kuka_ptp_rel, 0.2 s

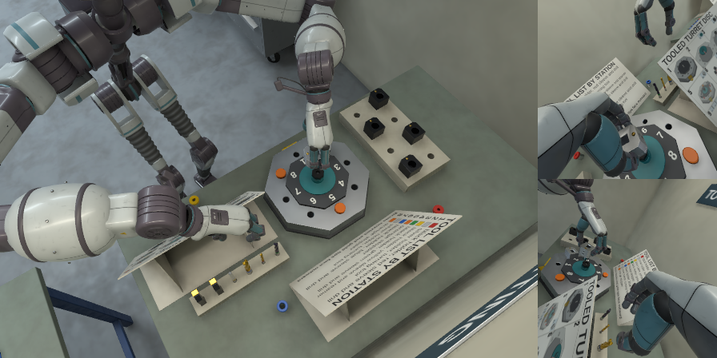R joints 136 55 -108 109 98 -48 3, 716 -157 291, 1 0 -100, 64 77 0, 46, tips 21 25 153, 34 91 155, 9 91 155. L joints 76 52 -43 119 64 -77 18, 678 178 217, 1 -1 -100, -82 57 -1, 44, tips 22 -25 153, 34 -90 155, 10 -90 155. Torso joints 453. Base. Camera 1031 -276 1164, -37 28 -89, 71 70 -7

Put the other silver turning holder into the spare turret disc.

L: PTP_REL {A1 1.63, A2 -5.41, A3 -2.99, A4 2.48, A5 -8.84, A6 -6.50, A7 13.21}
L: GRIP(29.6)
